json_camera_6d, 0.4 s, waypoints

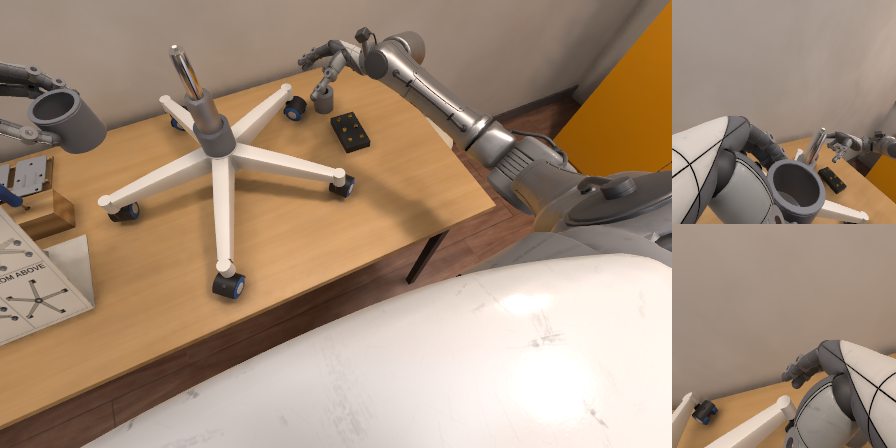R -64 -349 781, -81 44 39, -21 -84 50, 100, tips 9 -7 134, 25 109 135, 7 110 135, -11 44 71. L -385 -150 450, 78 23 58, 9 88 -47, 59, tips 12 -13 134, 25 -89 136, 7 -88 135, -11 -83 132. Base. Camera 697, 0 -47 -88
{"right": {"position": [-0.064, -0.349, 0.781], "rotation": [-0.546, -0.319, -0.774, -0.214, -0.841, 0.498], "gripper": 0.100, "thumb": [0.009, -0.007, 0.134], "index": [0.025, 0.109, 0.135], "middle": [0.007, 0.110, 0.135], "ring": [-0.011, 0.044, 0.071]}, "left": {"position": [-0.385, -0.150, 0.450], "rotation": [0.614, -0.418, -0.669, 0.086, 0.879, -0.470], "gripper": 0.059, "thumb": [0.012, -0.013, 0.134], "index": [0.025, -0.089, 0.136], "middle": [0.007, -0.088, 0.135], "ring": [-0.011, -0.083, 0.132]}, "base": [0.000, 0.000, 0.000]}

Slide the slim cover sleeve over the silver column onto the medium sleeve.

{"right": {"position": [0.002, -0.367, 0.856], "rotation": [-0.581, -0.512, -0.633, 0.239, -0.851, 0.468], "gripper": 0.100, "thumb": [0.009, -0.007, 0.134], "index": [0.026, 0.109, 0.135], "middle": [0.007, 0.110, 0.135], "ring": [-0.011, 0.044, 0.071]}, "left": {"position": [-0.316, -0.252, 0.443], "rotation": [0.615, -0.338, -0.712, -0.057, 0.882, -0.468], "gripper": 0.044, "thumb": [0.011, -0.035, 0.131], "index": [0.024, -0.075, 0.133], "middle": [0.007, -0.081, 0.134], "ring": [-0.011, -0.083, 0.131]}, "base": [0.000, 0.000, 0.000]}
